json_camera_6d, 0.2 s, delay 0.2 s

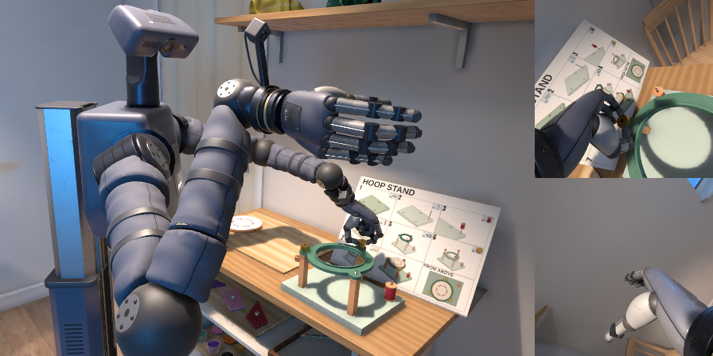R 150 -78 477, 100 4 -2, -3 33 -94, 96, tips 15 -12 123, 21 106 124, 4 106 125, -13 107 122, -28 104 102. L 263 188 1127, -4 96 27, -100 -2 -7, 10, tips 18 -29 106, 18 -64 108, 7 -44 68, -9 -40 60, -21 -40 54. Base. Camera 600, 4 -96 -26
{"right": {"position": [0.150, -0.078, 0.477], "rotation": [0.035, -0.944, -0.327, -0.034, 0.326, -0.945], "gripper": 0.096, "thumb": [0.015, -0.012, 0.123], "index": [0.021, 0.106, 0.124], "middle": [0.004, 0.106, 0.125], "ring": [-0.013, 0.107, 0.122], "little": [-0.028, 0.104, 0.102]}, "left": {"position": [0.263, 0.188, 1.127], "rotation": [0.056, 0.276, -0.959, -0.998, -0.024, -0.065], "gripper": 0.010, "thumb": [0.018, -0.029, 0.106], "index": [0.018, -0.064, 0.108], "middle": [0.007, -0.044, 0.068], "ring": [-0.009, -0.040, 0.060], "little": [-0.021, -0.040, 0.054]}, "base": [0.000, 0.000, 0.000]}

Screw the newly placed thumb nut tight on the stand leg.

{"right": {"position": [0.150, -0.077, 0.477], "rotation": [0.035, -0.944, -0.328, -0.034, 0.326, -0.945], "gripper": 0.096, "thumb": [0.015, -0.012, 0.123], "index": [0.021, 0.106, 0.124], "middle": [0.004, 0.106, 0.125], "ring": [-0.013, 0.107, 0.122], "little": [-0.028, 0.104, 0.102]}, "left": {"position": [0.264, 0.190, 1.127], "rotation": [-0.624, 0.182, -0.760, -0.780, -0.199, 0.593], "gripper": 0.000, "thumb": [0.018, -0.037, 0.103], "index": [0.019, -0.053, 0.103], "middle": [0.007, -0.044, 0.063], "ring": [-0.010, -0.041, 0.056], "little": [-0.021, -0.041, 0.051]}, "base": [0.000, 0.000, 0.000]}
